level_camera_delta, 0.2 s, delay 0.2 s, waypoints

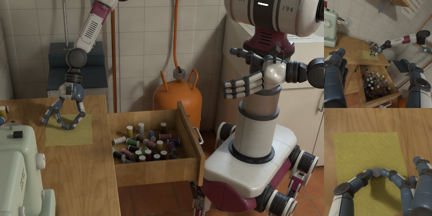R -311 805 1233, -11 85 -51, -98 -18 -8, 14, tips 0 -20 145, 23 78 145, 0 12 146, -23 77 145. L 213 489 1047, -95 13 28, 21 -38 90, 126, tips 0 76 145, 23 -74 147, 0 -74 147, -23 -74 147. Camera 984, 2 51 86, 100 -3 0

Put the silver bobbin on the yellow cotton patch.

R500501500500500499516t500491500i500507497m500511499r500507497 L500500500
